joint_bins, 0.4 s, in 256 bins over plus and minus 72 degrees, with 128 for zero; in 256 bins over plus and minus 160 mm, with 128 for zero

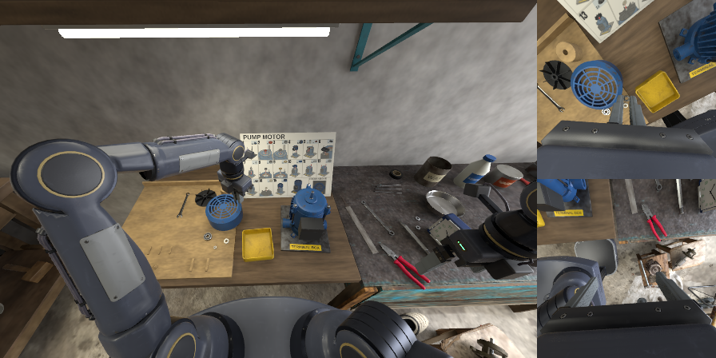R joints -28 -40 -24 114 -36 104 1, 173 -380 1171, 0 0 -100, 0 -100 0, 104. L joints -8 33 17 94 -30 66 0, 466 93 1041, 0 -1 -100, -63 -78 0, 10. Torso joints 561. Base. Camera 52 -4 1575, 69 -2 -73, -3 -100 0

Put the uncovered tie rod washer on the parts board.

128 128 128 128 128 128 128 241 142 120 115 142 129 113 142 0 128 128 128 128
